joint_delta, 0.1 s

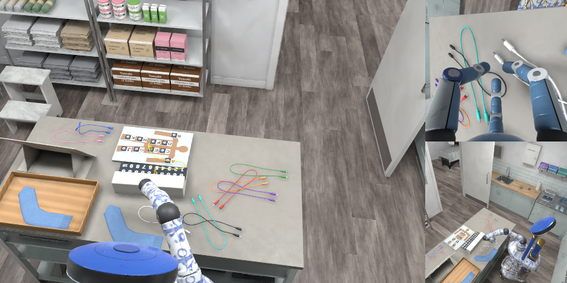R joints -31 53 6 74 -26 94 -23, 459 166 72, -27 -65 -71, 26 66 -70, 24, tips 0 -20 147, 18 10 147, -18 10 147. Torso joints 531. Base. Camera -436 -129 1796, 64 9 -76, 16 -99 1

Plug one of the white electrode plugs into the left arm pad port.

R501497500508500494502501t500499500i500500500m501500500 B500500500
